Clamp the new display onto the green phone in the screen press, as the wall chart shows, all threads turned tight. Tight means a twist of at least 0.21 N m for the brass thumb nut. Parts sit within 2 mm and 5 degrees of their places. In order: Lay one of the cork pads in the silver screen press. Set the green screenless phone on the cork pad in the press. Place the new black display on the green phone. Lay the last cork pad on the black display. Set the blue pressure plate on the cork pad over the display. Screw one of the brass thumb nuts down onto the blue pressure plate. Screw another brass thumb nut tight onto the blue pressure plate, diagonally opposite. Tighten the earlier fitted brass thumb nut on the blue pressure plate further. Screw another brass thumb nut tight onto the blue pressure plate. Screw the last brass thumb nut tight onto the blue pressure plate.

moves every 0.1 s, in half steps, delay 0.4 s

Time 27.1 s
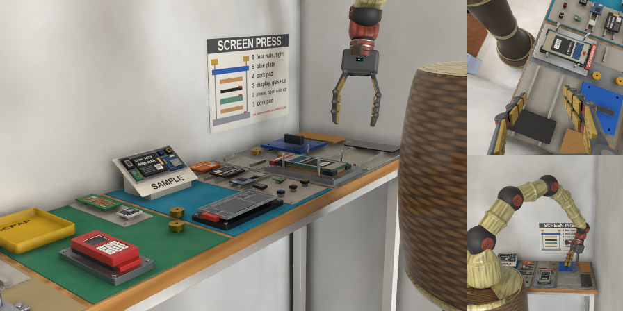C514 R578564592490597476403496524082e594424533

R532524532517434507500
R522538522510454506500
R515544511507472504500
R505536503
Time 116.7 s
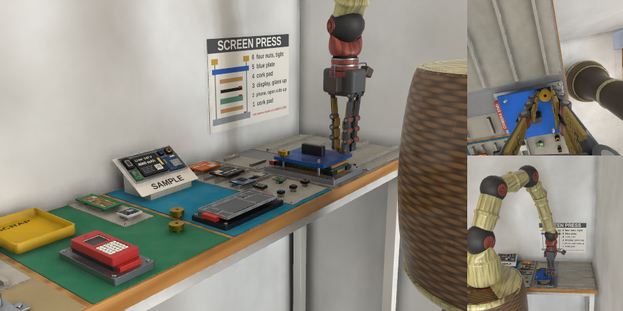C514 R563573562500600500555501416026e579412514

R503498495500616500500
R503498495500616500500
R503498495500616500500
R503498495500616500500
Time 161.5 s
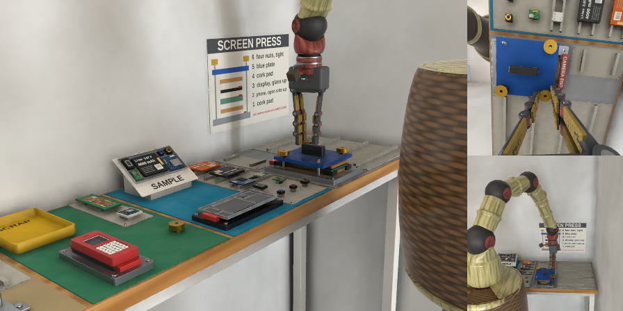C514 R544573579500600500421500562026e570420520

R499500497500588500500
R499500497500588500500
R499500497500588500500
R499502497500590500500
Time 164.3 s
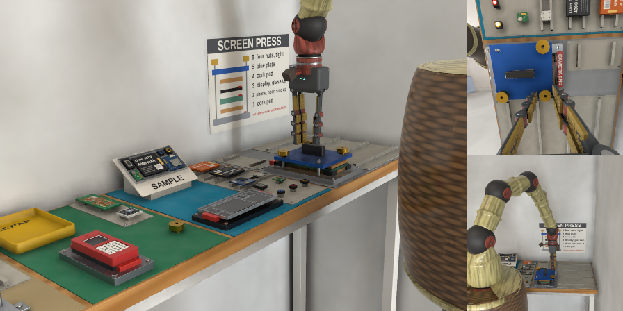C514 R544573578500600500419500559035e570420520

R501494498500380500500
R501496498500382500500
R501498498500382500500
R499496497500382500500
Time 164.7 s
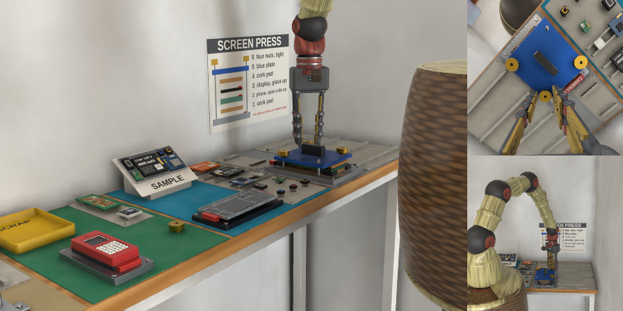C514 R544573578500600500402500480035e570420520

R499496497502382501500
R499496497502382501500
R500496496500382500500
R499496497500380500500
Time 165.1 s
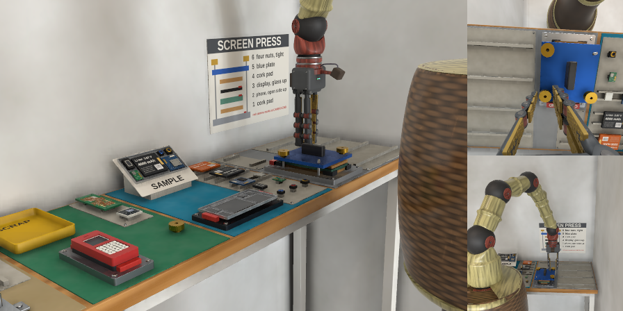C514 R544573579500600500450499414035e570420520

R499496497500380500500
R501496498502382501487
R501496498502386501500
R502496497500394500500
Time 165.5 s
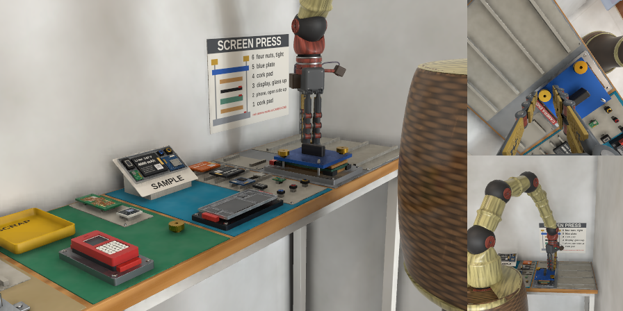C514 R544573578500600500530500405035e570420520

R500496496500418500500
R499496497500452500500
R499496497500518500500
R502496497500580500500
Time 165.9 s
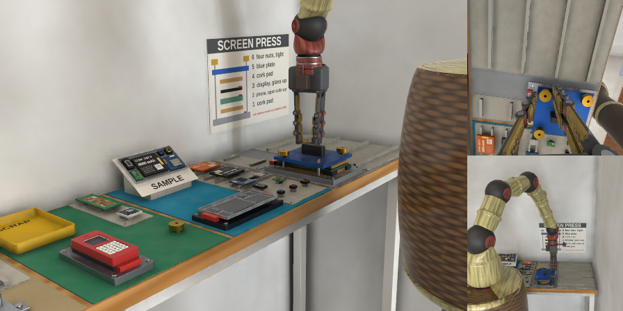C514 R544573579499600500590501457035e570420520

R502496497500612500500
R502496497500618500494
R502496497500618500500
R502496497500618500500
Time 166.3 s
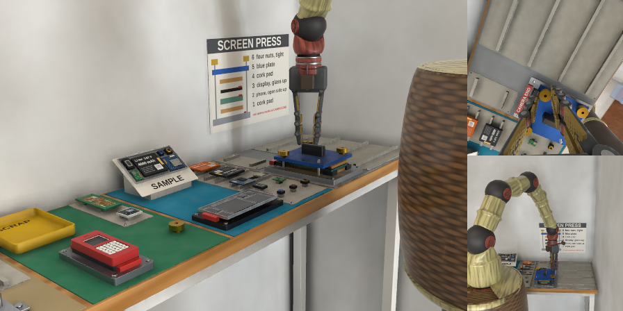C514 R544573579500600500595500470026e569420520

R502496497500618500500
R502496497500618500500
R502498497500618500500
R502498497498618499500
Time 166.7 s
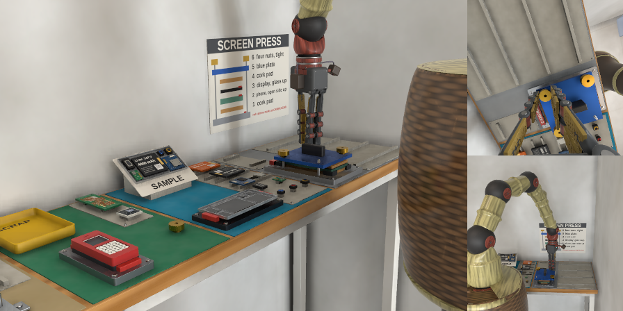C514 R544573579499600500543500409026e570420520

R500498496498618499500
R500498496500618500500
R500498496500618500500
R500498496500618500500
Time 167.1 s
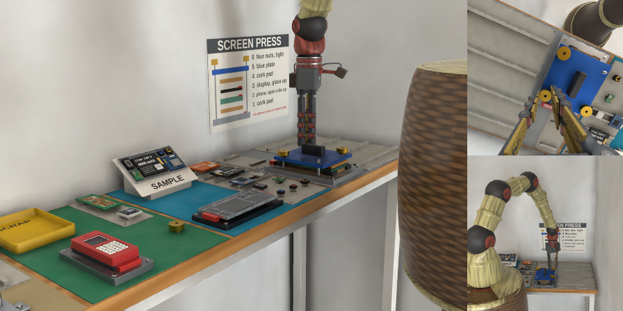C514 R544573579499600500462500408026e570420520

R500498496500618500500
R500498496500618500500
R500498496500618500500
R500498496500618500500
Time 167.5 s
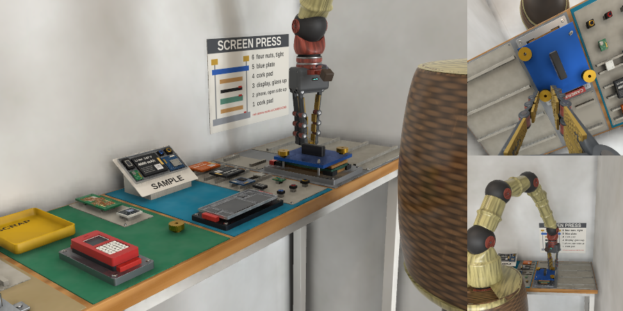C514 R544573579500600500406500466026e570420520

R500498496500618500500
R500498496500618500500
R500498496500618500500
R500498496500618500500
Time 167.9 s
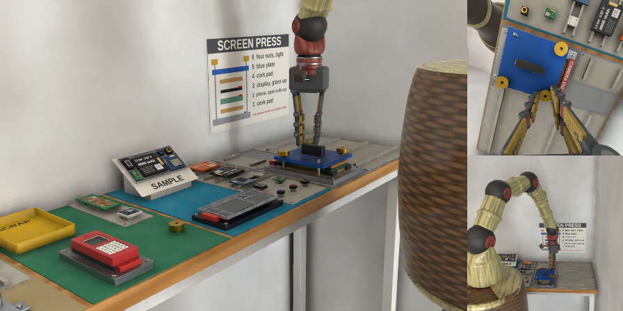C514 R544573579500600500411500546026e570420520

R499498497500618500500
R499498497500618500500
R499498497500618500500
R499498497500614500510
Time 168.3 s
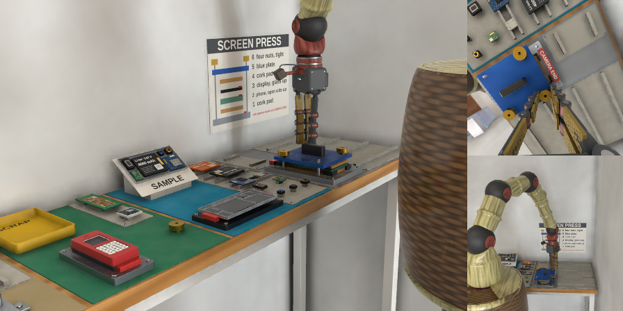C514 R544573579500600500474500597026e570420520

R499498497500596500509
R499498497500572500500
R499498497500540500500
R501496498
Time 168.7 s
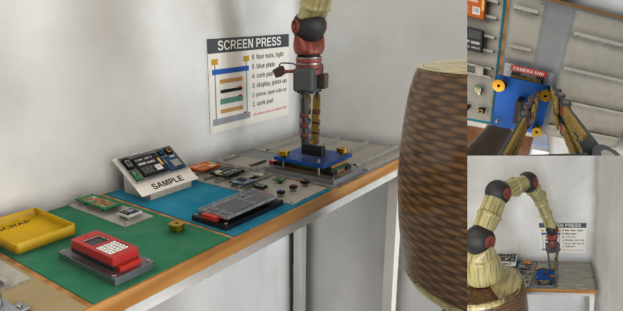C514 R544573578500600500554500584026e569420520

R501494498
hold
hold
hold
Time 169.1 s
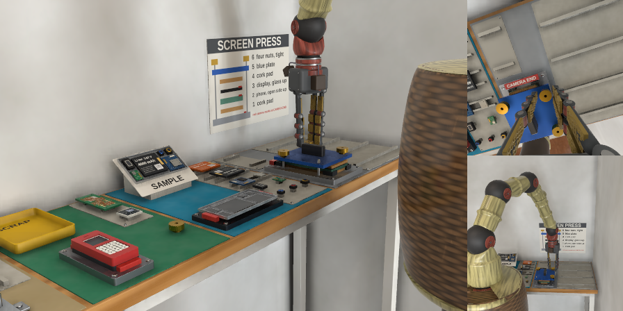C514 R544574578500600500584500554035e569420520

R499496497500454500500
R499496497500408500500
R501496498500384500500
R502496497500382500500
R502496497500380500500
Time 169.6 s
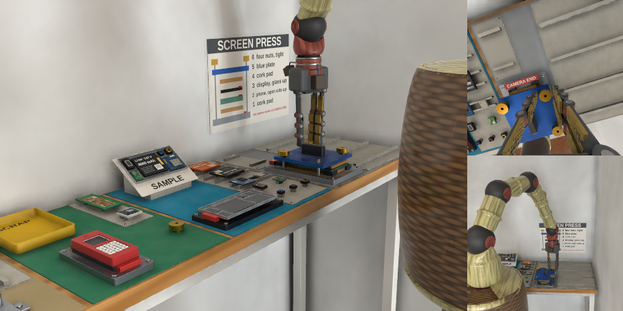C514 R544573578500600500583500556035e569420520

R502494497499380502500
R501494498499382502500
R501496498500382500500
R499496497500382500500
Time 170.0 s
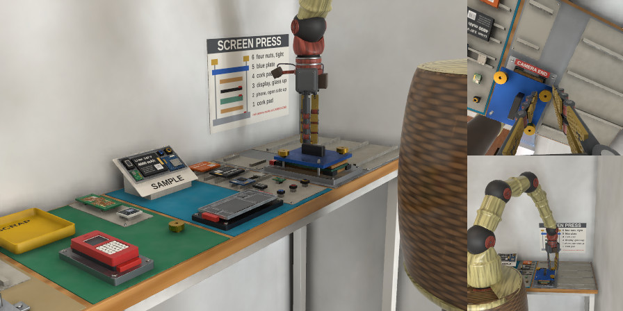C514 R544573578500600500518500598035e569420520

R500496496500382500500
R501496498500382500500
R501496498500382500500
R501496498500382500500
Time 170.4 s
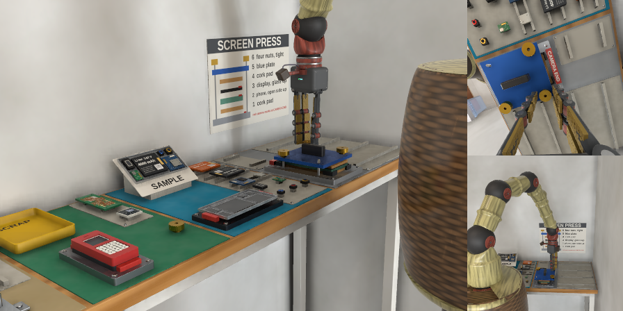C514 R544573579500600500439500579035e570420520

R501496498502382501500
R499496497502382501500
R500496496500382500500
R500496496500382500500
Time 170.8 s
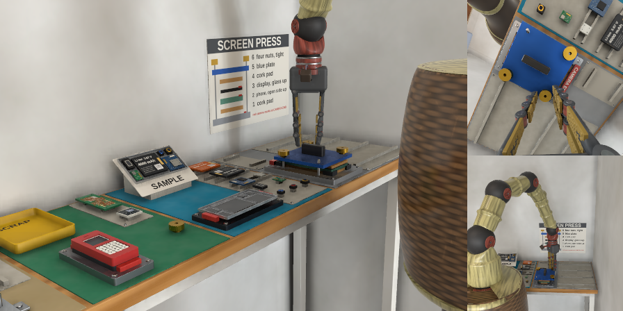C514 R544573579500600500400500508035e569420520

R501496498500382500500
R501496498500382500500
R501496498500382500500
R499496497500382500500
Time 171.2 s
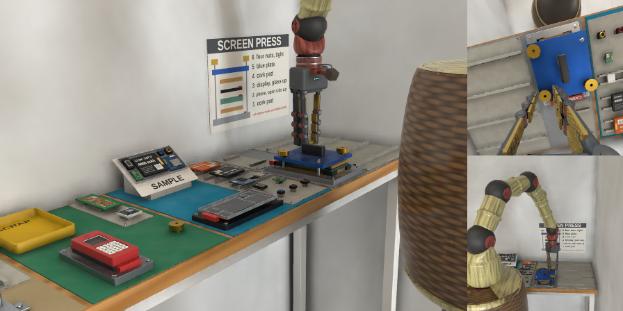C514 R544573578500600500427500432035e570420520

R499496497500382500500
R500496496500382500500
R499496497502382501500
R499496497502382501500
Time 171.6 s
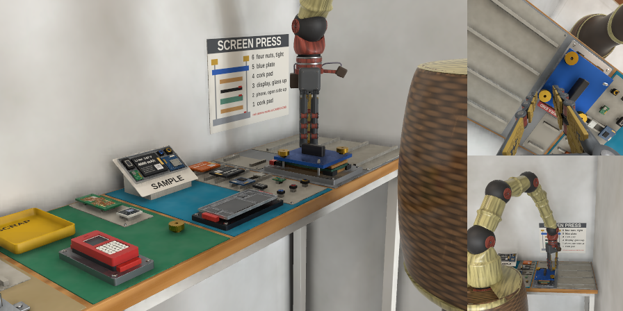C514 R544573579500600500501500400035e570420520

R500496496500382500487
R502496497500384500500
R501496498500392500500
R501496498500418500500
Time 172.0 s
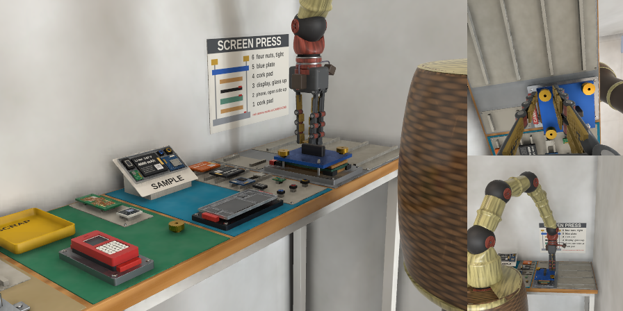C514 R544573579500600500575500434035e570420520

R499496497500454500500
R500496496500520500500
R500496496502578501500
R500496496500610500494
